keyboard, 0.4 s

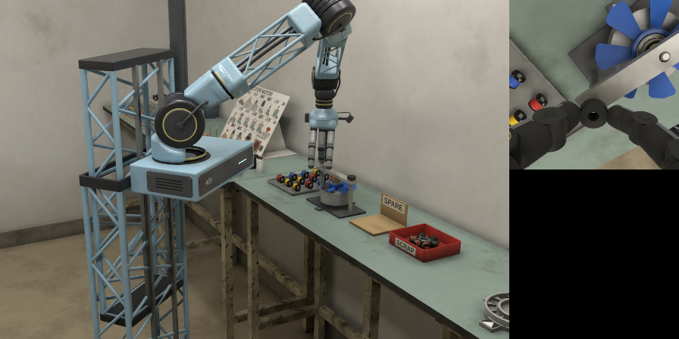R 236 632 2196, 0 100 0, -20 0 -98, 22, tips 0 -24 175, 30 95 176, 0 21 177, -30 95 176. Base. Camera 793, 0 30 96, 100 1 0

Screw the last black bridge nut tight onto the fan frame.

> f11 s1 x15
